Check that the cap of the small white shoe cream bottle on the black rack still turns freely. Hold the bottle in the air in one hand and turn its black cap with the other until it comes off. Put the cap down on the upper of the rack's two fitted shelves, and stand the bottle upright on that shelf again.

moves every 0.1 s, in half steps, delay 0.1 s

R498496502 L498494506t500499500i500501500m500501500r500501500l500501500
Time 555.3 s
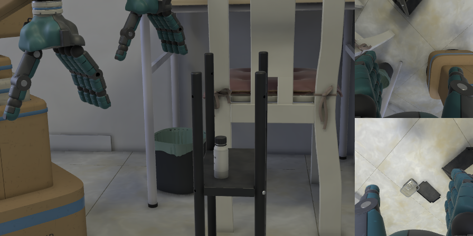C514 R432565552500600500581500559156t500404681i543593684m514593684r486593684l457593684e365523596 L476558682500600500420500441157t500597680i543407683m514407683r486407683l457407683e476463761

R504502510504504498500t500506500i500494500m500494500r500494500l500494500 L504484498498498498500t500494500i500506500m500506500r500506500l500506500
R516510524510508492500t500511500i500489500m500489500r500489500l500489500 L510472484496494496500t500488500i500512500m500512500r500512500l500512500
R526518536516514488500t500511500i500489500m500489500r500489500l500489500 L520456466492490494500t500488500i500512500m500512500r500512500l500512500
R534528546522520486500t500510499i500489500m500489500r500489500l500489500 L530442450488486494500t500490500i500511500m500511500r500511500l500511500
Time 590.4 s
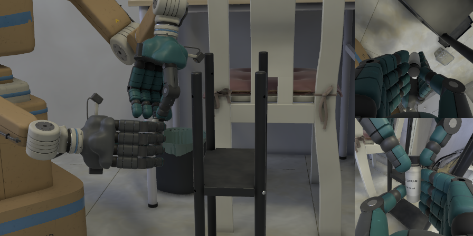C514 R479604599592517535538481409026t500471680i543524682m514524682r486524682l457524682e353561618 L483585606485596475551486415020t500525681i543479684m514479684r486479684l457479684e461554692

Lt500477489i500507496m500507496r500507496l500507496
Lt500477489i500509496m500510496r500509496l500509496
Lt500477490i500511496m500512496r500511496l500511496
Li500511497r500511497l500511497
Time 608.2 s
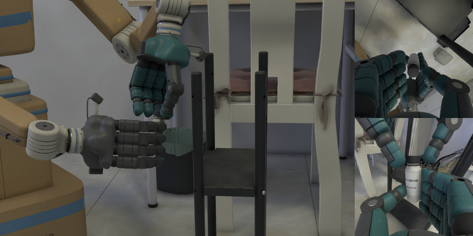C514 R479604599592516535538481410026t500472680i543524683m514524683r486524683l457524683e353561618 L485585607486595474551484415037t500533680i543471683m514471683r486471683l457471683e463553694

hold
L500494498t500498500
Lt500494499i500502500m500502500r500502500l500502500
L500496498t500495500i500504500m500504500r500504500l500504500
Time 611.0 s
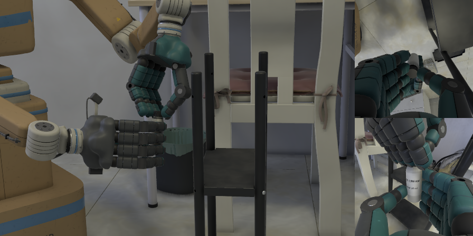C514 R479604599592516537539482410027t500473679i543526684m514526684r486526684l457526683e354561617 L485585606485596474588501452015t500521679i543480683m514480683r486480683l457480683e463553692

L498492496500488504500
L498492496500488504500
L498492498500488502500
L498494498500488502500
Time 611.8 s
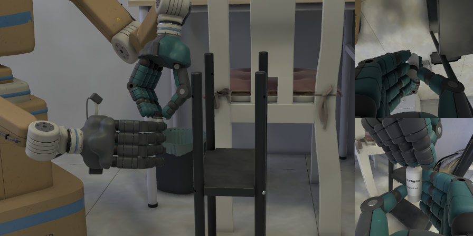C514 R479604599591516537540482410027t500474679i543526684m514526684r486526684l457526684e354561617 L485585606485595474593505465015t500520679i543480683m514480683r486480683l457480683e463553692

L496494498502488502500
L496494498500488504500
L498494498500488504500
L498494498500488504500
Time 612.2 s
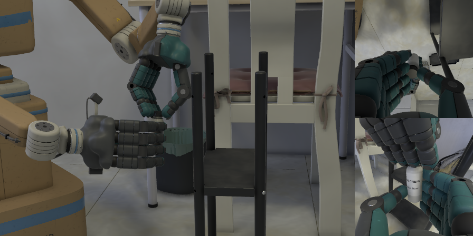C514 R479604599591516537540482410027t500474679i543527684m514527684r486527684l457527684e354561617 L485584606485596474595507470015t500520679i543480683m514480683r486480683l457480683e463553692

L498492498500486504500
L498492498502486502500
Rt500518495i500481492m500484494r500487496 L498494498502488502500t500479491
L498494498500488504500
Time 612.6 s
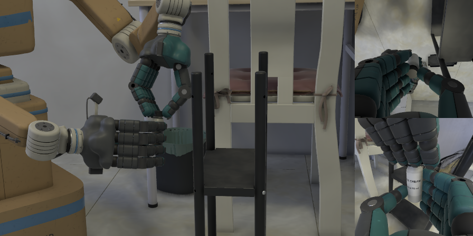C514 R479604599591516537540482410027t500474678i543527684m514527684r486527684l457527684e354561617 L485584606486596475597509477015t500520679i543480683m514480683r486480683l457480683e463553692

L498494498500488504500
L498494498500488502500
L498492498502488502500
L498492498502486504500
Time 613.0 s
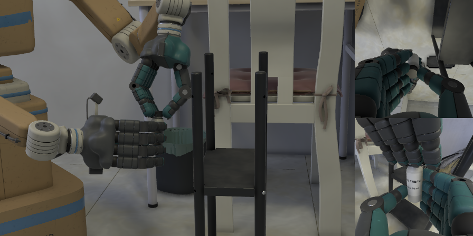C514 R479604599591516537540482410027t500474679i543527684m514527684r486527684l457527684e354561617 L485584606485596474598511484015t500521679i543480683m514480683r486480683l457480683e463553692

L498494498500486504500
L498494498500488504500
L498494498500488502500
L498492498500486502500
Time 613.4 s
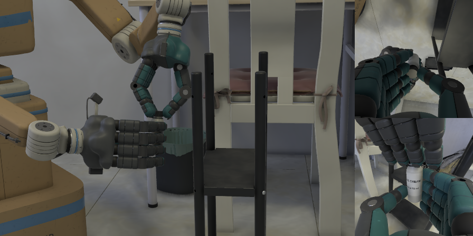C514 R479604599591516537540482410027t500474679i543527684m514527684r486527684l457527684e354561617 L485584606485595474599513489015t500521679i543480683m514480683r486480683l457480683e463553692

L498494498502486504500
L498494498502486504500
L498494498502484504500
L498494498502480504500
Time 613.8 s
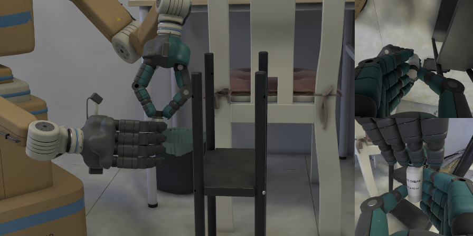C514 R479604599591516537540482410027t500474679i543527684m514527684r486527684l457527684e354561617 L485585606485596474599514497015t500521679i543480683m514480683r486480683l457480683e463553692

L498494498502478506500
L498494498502478506500
L498492498502478506500m500512495r500513495
L496492498500486504500
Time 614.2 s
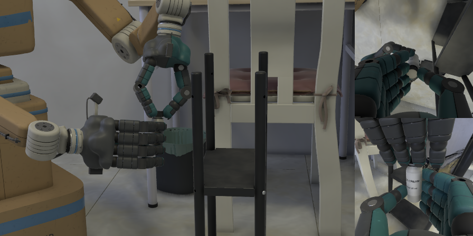C514 R479604599592516536539482410027t500473680i543525683m514525683r486525683l457525683e354561617 L485585606485596474598518512015t500521679i543480683m514480683r486480683l457480683e463553692

hold
Rt500522492i500484493m500487495r500490497
hold
L498494498500498500500
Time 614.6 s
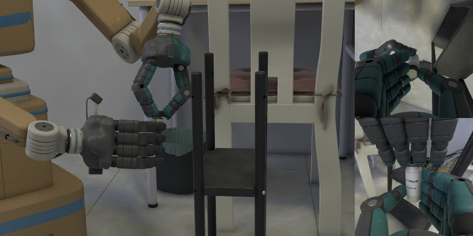C514 R479604599592516535538482409027t500472680i543524682m514524682r486524683l457524682e353561618 L485585606485595474597519516015t500521679i543480683m514480683r486480683l457480683e463553693

L500496504502486504500
L502496510504468508500
L502496510508436516500
L500496506514410524500t500482493i500509497m500511496r500511496l500509497
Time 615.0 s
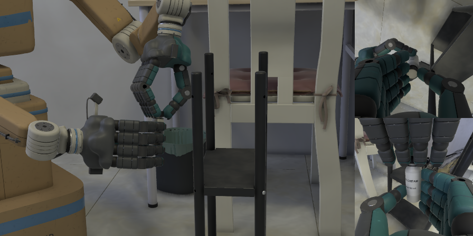C514 R479604600592516536538482409027t500472680i543524682m514524682r486524682l457524682e354561618 L486585608486595474587525542015t500521679i543480683m514480683r486480683l457480683e463553695

L498494504516398528500t500479491i500510496m500512495r500513495l500510496
L496494502516396530500
L496494502516396530500
L498494502516396528500i500510497l500510497
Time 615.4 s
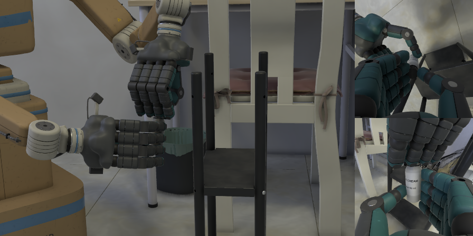C514 R479604599592516535538481409027t500472680i543524682m514524682r486524682l457524682e354561618 L485585608485595474525529592015t500521679i543480683m514480683r486480683l457480683e463553695

L498494502516396528500
L496494502516396528500
L498492500516396528500
L498492500516396530500
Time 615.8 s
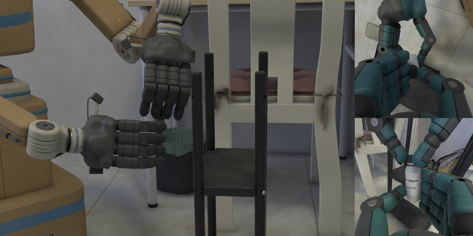C514 R479604600592517535538481409027t500472680i543524682m514524682r486524682l457524682e354561618 L485585608486596474456517588015t500521679i543480683m514480683r486480683l457480683e463553695

Rm500488496r500491498 L498494500516396530500
L498494500516396528500
L498492500516396528500
L498492500516396528500
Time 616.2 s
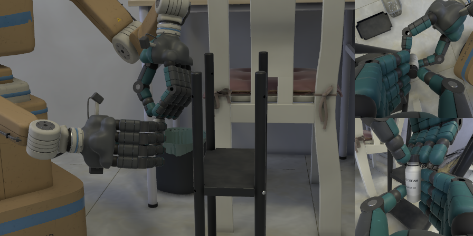C514 R479604600592517535538481409027t500472680i543524682m514524682r486524682l457524682e354561618 L485584608485596474405493530015t500521679i543480683m514480683r486480683l457480683e463553694

L500494500516396530500
L500494500516396530500
L500494500516396528500
L500494500516396528500
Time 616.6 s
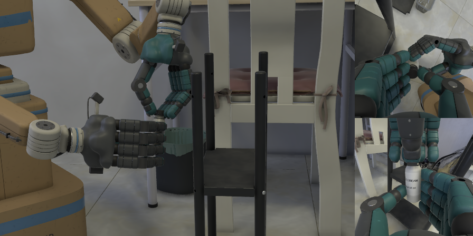C514 R479604600592517535538481410027t500472680i543524682m514524682r486524682l457524682e354561618 L485584607485595474416474452015t500521679i543480683m514480683r486480683l457480683e463553694

L500494500516396528500
L502494502516402528500
L500492502512426520500
L500492502508454512500
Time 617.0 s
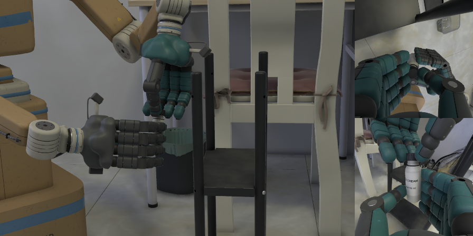C514 R479604599592517535538481410027t500472680i543524682m514524682r486524682l457524682e353561618 L485584607484595474478471407015t500521679i543480683m514480683r486480683l457480683e463552694

L500494502504478506500
hold
L498496502t500481493i500509497r500512496l500509497
Lt500486495i500507498m500509497r500509497l500507498
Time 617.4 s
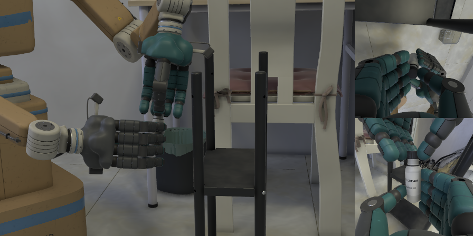C514 R479604599592517535538481410027t500472680i543524682m514524682r486524682l457524682e353561618 L485583607485595474493473404015t500521679i543480683m514480683r486480683l457480683e464552694

L498494502t500487496i500506498l500506498
L500484504
L504476508t500486495
L520476514504500498500
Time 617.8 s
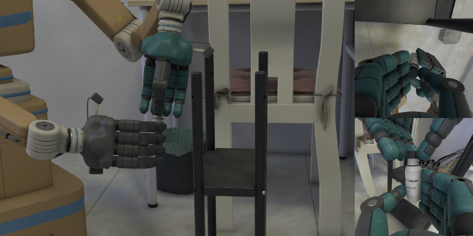C514 R479604599592517535538481410026t500472680i543524682m514524682r486524682l457524682e353561618 L486581608485595474493473404016t500522680i543480683m514480683r486480683l457480683e465551694

L538488518508500494500
L558514520510500492500
L566544518512500492500t500484494i500507498l500507498
L566560514512500492500t500481492i500508497m500510496r500510496l500508497
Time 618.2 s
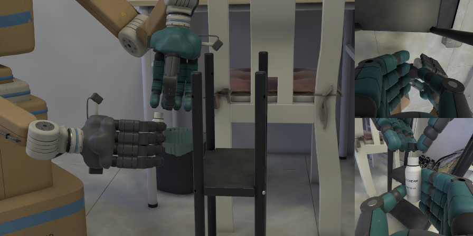C514 R479604599592517535538481410026t500472680i543524682m514524682r486524682l457524682e353561618 L496583612488597480492479402016t500522680i543480683m514480683r486480683l457480683e468548693

L562564508514500492500t500479491i500509497m500511496r500512496l500509497
L560566506514500490500t500478491i500510497m500512496l500510497
L556570502514500490500
L550572498514498488500
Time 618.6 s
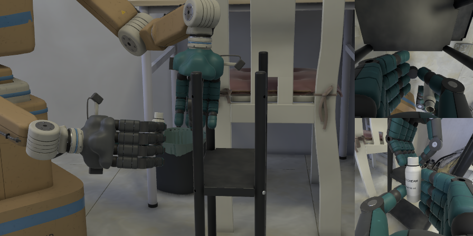C514 R479604599592517535538481409026t500472680i543524682m514524682r486524682l457524682e353561618 L510598614493599491491490401015t500521679i543481683m514480683r486480683l457481683e468546686

L542570494514498488500
L530558494512500490500
L518544496508500492500
L508530498504500494500
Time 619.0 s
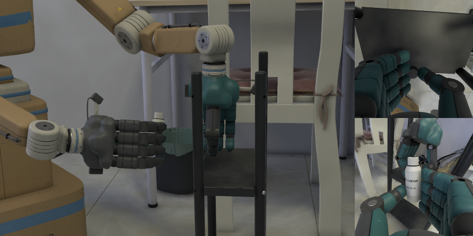C514 R479604599592517535538481409026t500472680i543524682m514524682r486524682l457524682e353561618 L519613613498600501491501400015t500521679i543481683m514481683r486481683l457481683e466542675

L500520498504500494500
L498512498
L498506500
Lt500483493i500508497m500510496r500510496l500508497
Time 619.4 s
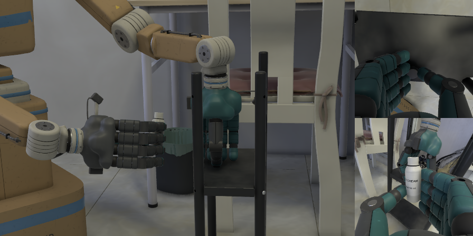C514 R479604599592516535538481410026t500472680i543524682m514524682r486524682l457524682e353561618 L520618613500600503491503400015t500521679i543481683m514480683r486480683l457481683e465542673

Rt500523491i500485494r500492498 L496500502t500484494i500507497l500507497
Lt500481493i500508497m500511496r500511496l500508497
Lt500478491i500510497m500512495r500512495l500510497
L496496502
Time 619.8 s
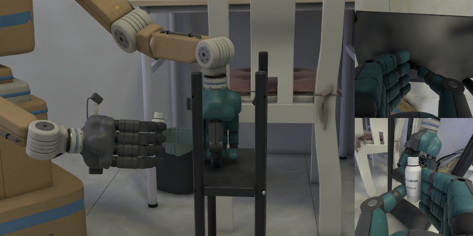C514 R479604599592516535538481410026t500472680i543524682m514524682r486524682l457524682e353561618 L520618612500600503491503400015t500521679i543480683m514480683r486480683l457480683e465542673

hold
L498496502
hold
L496494502
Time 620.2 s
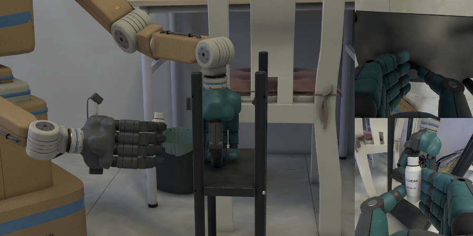C514 R479604599592516535538481410026t500472680i543524682m514524682r486524682l457524682e353561618 L520618613500600503491503400015t500521679i543480683m514480683r486480683l457481683e465542673

hold
hold
hold
Lt500480492i500509497l500509497
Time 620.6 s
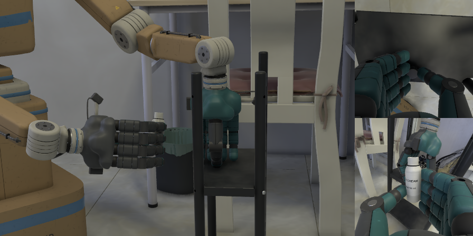C514 R479604599592516535538481410026t500472680i543524682m514524682r486524682l457524682e353561618 L520618613500600503491503400015t500521679i543480683m514480683r486480683l457481683e465543673

Lt500490497i500504499m500506498r500506498l500504499
Lt500501500i500499500m500499500r500499500l500499500
hold
Lt500501500i500498500m500498500r500498500l500498500
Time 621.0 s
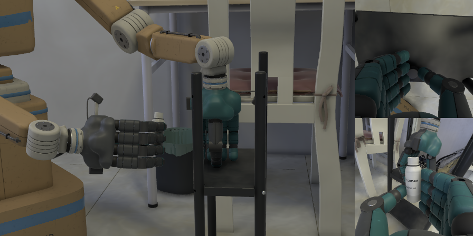C514 R479604599592516535538481410026t500472680i543524682m514524682r486524682l457524682e353561618 L520618613500600503491503400019t500523680i543479683m514479683r486479683l457479683e465542673

L498496502t500502500i500498500m500498500r500498500l500498500
Lt500503500i500497500m500497500r500497500l500497500
Lt500507500i500495500m500494500r500494500l500495500
Lt500509500m500493500r500493500
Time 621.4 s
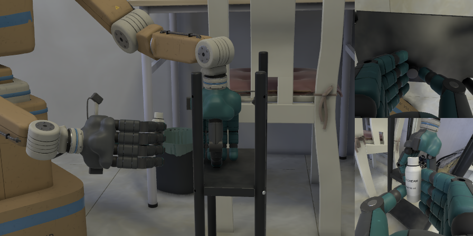C514 R479604599592516535538481410026t500472680i543524682m514524682r486524682l457524682e353561618 L520618613500600503491503400024t500525679i543476683m514476683r486476683l457476683e465542673

Lt500509500i500497500m500496500r500496500l500497500
Lt500507501m500499500r500499500
L496488502t500509501i500497500m500497500r500497500l500497500
L498476502
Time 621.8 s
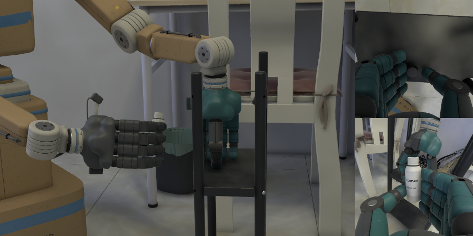C514 R479604599592516535538481410026t500472680i543524682m514524682r486524682l457524682e353561618 L520617613500600503491503400038t500535680i543471683m514471683r486471683l457471683e465543674

L498464502498506500500t500502500i500498500m500498500r500498500l500498500
L496456500496514500500t500498500
L494452500494522500500
L490446498492528500500
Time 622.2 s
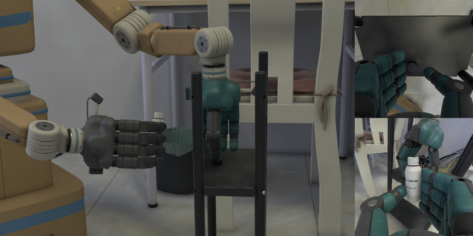C514 R479604599592516535538481410026t500472680i543524682m514524682r486524682l457524682e353561618 L519609612501600500481500402040t500535680i543470683m514470683r486470683l457470683e466543677

L484444498490532502500
L478444498490532500500
L472444498490532500500
L464444496488532500500
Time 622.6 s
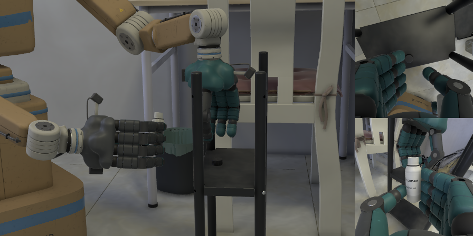C514 R479604599592516535538481410026t500472680i543524682m514524682r486524682l457524682e353561618 L515598611501600492458493409039t500534680i543470683m514470683r486470683l457470683e467545684

Rt500524491m500489496r500493499 L458444498488532498500
L450446498488532498500
L442448496488532498500
L436450498490532498500
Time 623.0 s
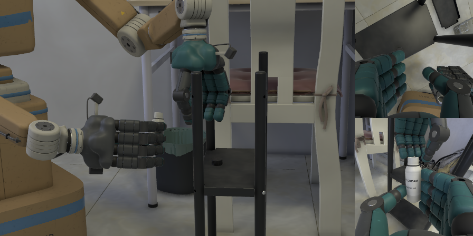C514 R479604599592516535538481410026t500472680i543524682m514524682r486524682l457524682e353561618 L503585611500598482435486425038t500534680i543470683m514470683r486470683l457470683e467548691

L432454498490532498500
L434462498490532496500
L440472500492534496500
L448480498494534494500
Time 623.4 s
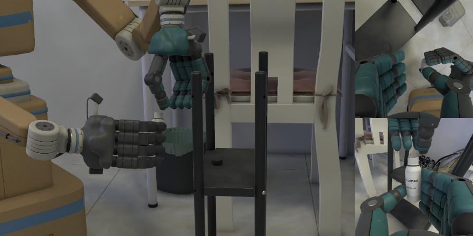C514 R479604599592516535538481410026t500472680i543524682m514524682r486524682l457524682e353561618 L490578610499597475418485444038t500534680i543470683m514470683r486470683l457470683e465552695

L462488498496530494500
L478496498496526496500
L492498498498518498500
L498498500500508500500
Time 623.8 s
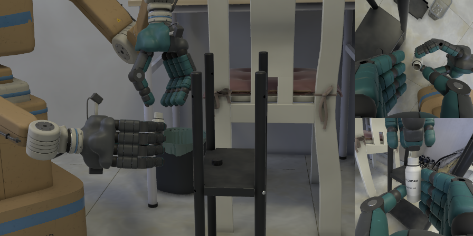C514 R479604599592516535538481410026t500472680i543524682m514524682r486524682l457524682e353561618 L486578610499596473410487459038t500534680i543470683m514470683r486470683l457470683e463554696

hold
hold
L498498500
L494508494
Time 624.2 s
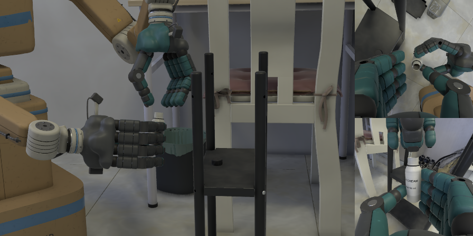C514 R479604599592516535538481410026t500472680i543524682m514524682r486524682l457524682e353561618 L486578610498596474410487459038t500534680i543470683m514470683r486470683l457470683e463554695

L492518488t500494499i500502500m500502500r500502500l500502500
L492524486t500498500
L494524490t500495499
L494518494t500487497i500505499m500505499r500505499l500505499
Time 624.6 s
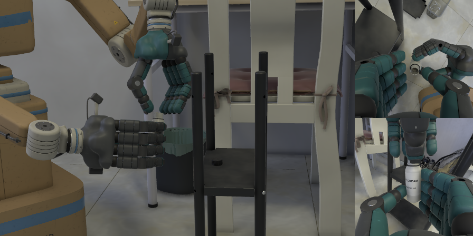C514 R479604599592517535538481410026t500472680i543524682m514524682r486524682l457524682e353561618 L485584607498596474410487459034t500531680i543471683m514471683r486471683l457471683e459556693

L496512496t500498500i500501500m500501500r500501500l500501500
Lt500493498i500504499m500504499r500504499l500504499
Lt500505502i500499501m500499501r500499501l500499501
hold
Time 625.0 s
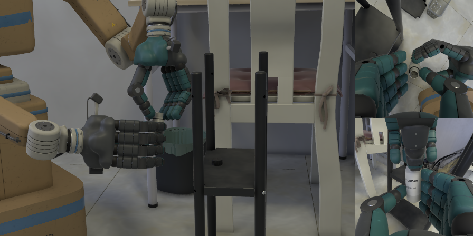C514 R479604599592516535538481410026t500472680i543524682m514524682r486524682l457524682e353561618 L485586606498596474410487459027t500526679i543474683m514474683r486474683l457474683e457557693

Lt500499502i500503501m500503501r500503501l500503501
Li500505500m500505500r500505500l500505500
Lt500495500i500505500m500505500r500505500l500505500
Lt500495500i500505500m500505500r500505500l500505500
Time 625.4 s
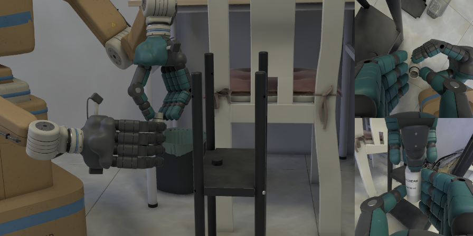C514 R479604599592516535538481410026t500472680i543524682m514524682r486524682l457524682e353561618 L485586607498596474410487459023t500526681i543478684m514478684r486478684l457478684e457557693

Lt500495500i500505500m500505500r500505500l500505500
Lt500495500i500505500m500505500r500505500l500505500
Lt500501500i500505500m500505500r500505500l500505500
Lt500499500i500502500m500502500r500502500l500502500
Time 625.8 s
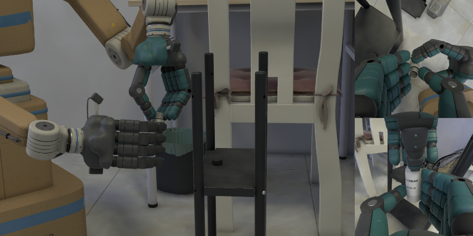C514 R479604599592517535538481410026t500472680i543524682m514524682r486524682l457524682e354561618 L485586607498596474410487459014t500523681i543483684m514483684r486483684l457483684e457557693

Lt500489496i500503499m500503499r500503499l500503499
Lt500478491i500507497m500507497r500506497l500507497
Lt500481492i500506497m500506497l500506497
Lt500487495i500505498m500505498r500505498l500505498
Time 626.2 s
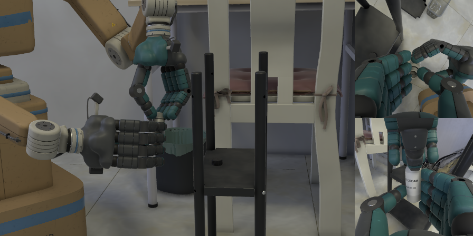C514 R479604599592517535538481410027t500472680i543524683m514524683r486524683l457524683e354561618 L484586607498596474410487459010t500520680i543484683m514484683r486484683l457484683e457557693

L498496500t500486495i500506498m500506498r500506498l500506498
Lt500483493i500507497m500507497r500507497l500507497
Lt500480492i500508497m500508497r500509497l500508497
Lt500478490i500509496m500510496r500510496l500509496
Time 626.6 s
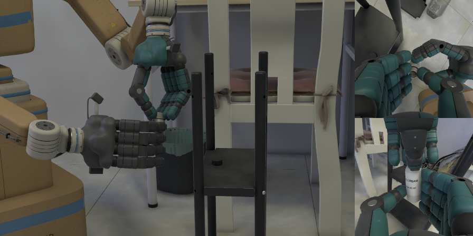C514 R479604599592517535538481410027t500472680i543524683m514524683r486524683l457524683e354561618 L484586606498596474410487459010t500520680i543484683m514484683r486484683l457484683e457558693

Lt500475489i500510496m500511496r500511496l500510496
Rt500513496i500493498m500494499r500497500l500495499 Lt500474488i500511496l500511496
Rt500499500i500499500m500499500r500499500l500499500
Ri500501500m500501500r500501500l500501500 Lt500475488
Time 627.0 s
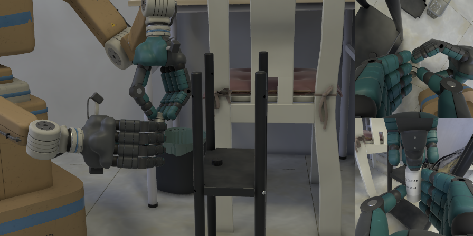C514 R479604599592517535538481410028t500472680i543525683m514525683r486525683l457525683e354561618 L484586606498596474410487459009t500519679i543484683m514484683r486484683l457484683e457558693

Rt500498500i500501500m500501500r500501500l500501500
Rt500499500i500502500m500502500r500502500l500502500
Rt500498499i500503499m500503499r500503499l500502499
Rt500495500i500505500m500506500r500506500l500504500
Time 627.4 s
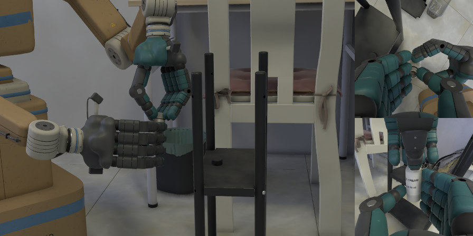C514 R479604599592517535538481410033t500469680i543528683m514528683r486528683l457528683e353561618 L484586606498596474410487459009t500518679i543484683m514484683r486484683l457484683e457557693

Rt500495500m500505500l500504500
Rm500503501r500503501
hold
R486492498t500495500i500505500m500505500r500505500l500505500 L508498504500500498500
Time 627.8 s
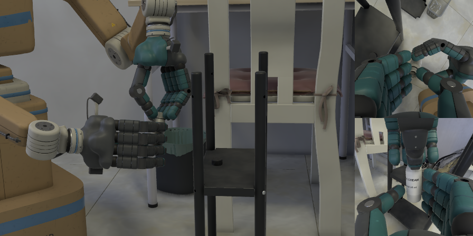C514 R479604599592516535538481410041t500465680i543532683m514532683r486532683l457532683e353561618 L485586606498596474410487459009t500518679i543484683m514484683r486484683l457484683e457557693

R466488488 L526500510502502496500
R446486480i500504500m500504500r500504500l500504500 L548506510506506496500t500476489m500512495r500512495
R432482474 L572514506508510494500
R436484476 L588518502510512490500
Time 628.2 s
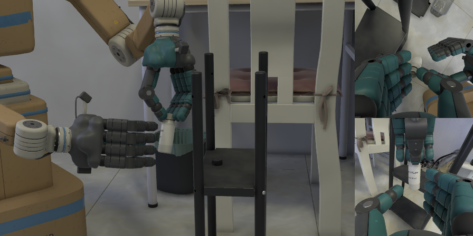C514 R467602595592517535538481409049t500461680i543536683m514536683r486536683l457536683e345567621 L497589608500598479407492464009t500518679i543484683m514484683r486484683l457484683e462554693

R452488484 L596516496512514486500
R470490490 L596510484514516486500
L594504474518518484500
L580504470518516484500
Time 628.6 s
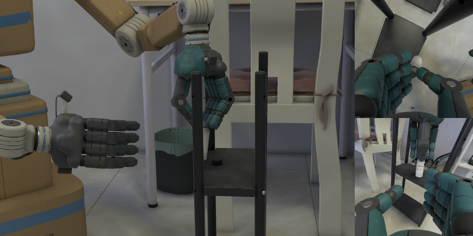C514 R462601593592517535538481410049t500461680i543536683m514536683r486536683l457536683e339569622 L516592605505599488403502474009t500518679i543484683m514484683r486484683l457484683e467544681

L556512470514512486500
L530518480510508488500
L512518490506506492500
L502514496502504494500
